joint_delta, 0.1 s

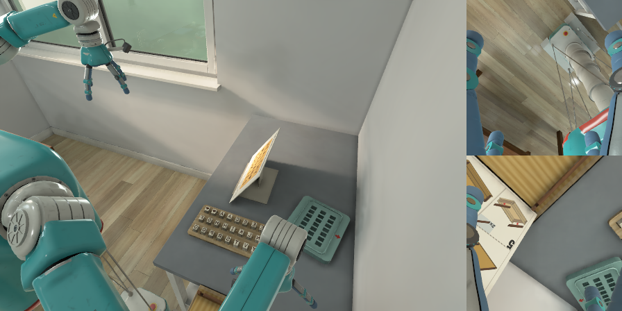R joints -48 65 48 109 79 -97 -12, 146 -645 282, -1 0 -100, 100 0 -1, 126, tips 0 -73 123, 96 0 109, 0 72 123, -96 0 109. L joints 115 24 -68 70 -67 104 -16, 415 -16 568, 0 0 -100, 0 -100 0, 126, tips 0 73 123, 73 0 123, 0 -73 123, -73 0 123. Torso joints 673. Base. Camera -103 -652 894, 71 29 -65, 38 -93 0

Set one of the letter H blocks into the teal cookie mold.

R501501499500500500500500t500500500m500500500 L500500500499500500499500 B555500499
